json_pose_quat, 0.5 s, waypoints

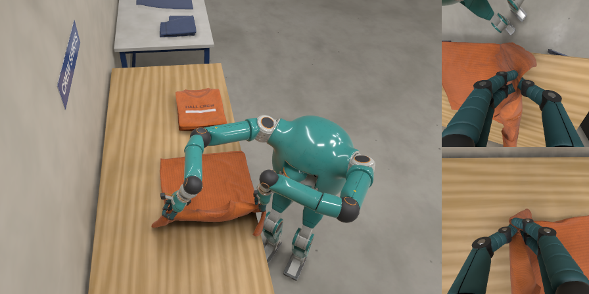R 651 -379 1002, 23 -43 -87, -79 -61 9, 0, tips 0 -4 146, 12 2 147, -12 4 147. L 398 -75 1005, -15 -14 -98, 74 64 -20, 0, tips 0 7 145, 12 -4 147, -12 -2 146. Base. Camera 1344 272 2375, -60 -35 -72, -53 85 3
{"right": {"position": [0.651, -0.379, 1.002], "rotation": [0.149, 0.873, -0.417, 0.204], "gripper": 0.000, "thumb": [0.000, -0.004, 0.146], "index": [0.012, 0.002, 0.147], "middle": [-0.012, 0.004, 0.147]}, "left": {"position": [0.398, -0.075, 1.005], "rotation": [0.039, -0.416, -0.904, 0.093], "gripper": 0.000, "thumb": [0.000, 0.007, 0.145], "index": [0.012, -0.004, 0.147], "middle": [-0.012, -0.002, 0.146]}, "base": [0.000, 0.000, 0.000]}

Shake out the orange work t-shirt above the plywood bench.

{"right": {"rotation": [0.149, 0.873, -0.416, 0.204], "thumb": [0.000, 0.025, 0.126], "index": [0.012, -0.020, 0.133], "middle": [-0.012, -0.020, 0.133]}, "left": {"thumb": [0.000, -0.022, 0.127], "index": [0.012, 0.020, 0.133], "middle": [-0.012, 0.021, 0.133]}}
